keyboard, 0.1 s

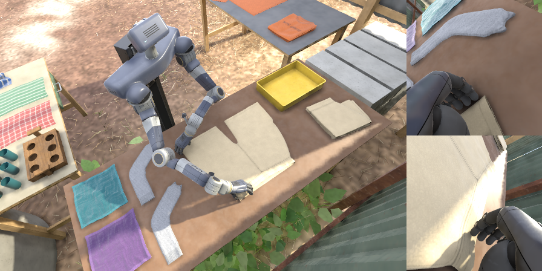R 105 1141 344, 27 92 -28, 84 -9 53, 56, tips 15 11 124, 21 82 126, 4 82 125, -12 82 122, -28 85 109. L -226 1143 650, 3 100 2, 85 -4 53, 56, tips 15 -12 124, 21 -82 126, 4 -82 125, -12 -83 121, -27 -85 109. Base. Camera 1959, -8 84 54, 100 9 0

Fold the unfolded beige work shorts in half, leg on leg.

R> x1 L> f1
